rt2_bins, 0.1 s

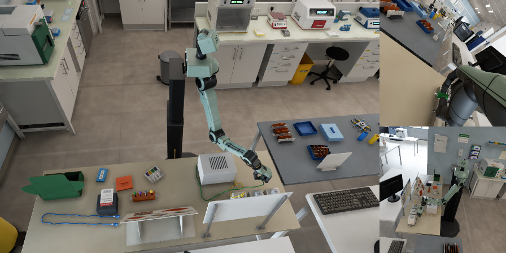R 453 -498 128, -1 -18 -98, 99 -12 1, 1, tips 22 41 127, 27 69 131, 8 54 76, -13 51 67. Base. Camera -167 -1271 1571, 9 65 -75, 100 -6 6

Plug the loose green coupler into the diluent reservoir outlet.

0 127 124 135 118 130 120 255 128 128 128 128 128 128 128 128 128 128 128 128 128 128 128
